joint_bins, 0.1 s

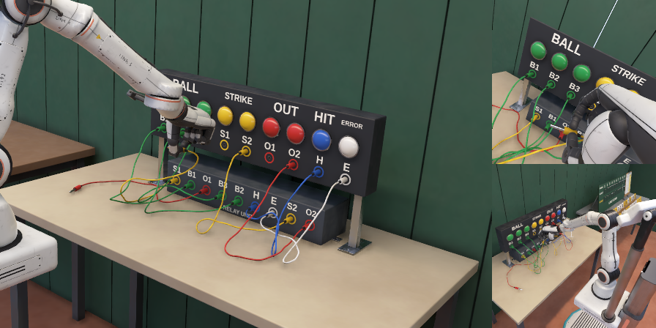R joints 16 11 118 -89 -29 99, 677 -39 199, 23 23 -94, 97 6 25, 0, tips 26 50 155, 30 77 158, 9 65 88, -14 61 79, -32 59 72. Torso joints 523. Base. Camera -699 -1235 755, 78 55 -30, 60 -80 7

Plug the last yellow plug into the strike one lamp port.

122 126 128 127 149 139 0 128 128 128 128 128 128 128 128 128 128 128 128 128 128 128 128 128 128 128
